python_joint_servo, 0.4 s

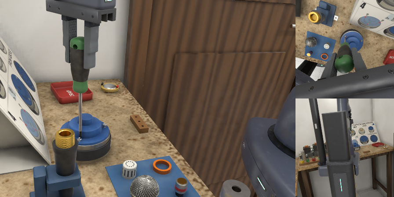R joints -1 30 81 0 68 -60, 519 7 227, 0 0 -100, 87 -49 0, 33. Torso joints 518. Camera 401 496 392, -1 -91 -42, -99 -3 11
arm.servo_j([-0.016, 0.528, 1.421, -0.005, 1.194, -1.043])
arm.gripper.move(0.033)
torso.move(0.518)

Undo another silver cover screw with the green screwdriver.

arm.servo_j([-0.012, 0.536, 1.409, -0.002, 1.203, -0.121])
arm.gripper.move(0.023)
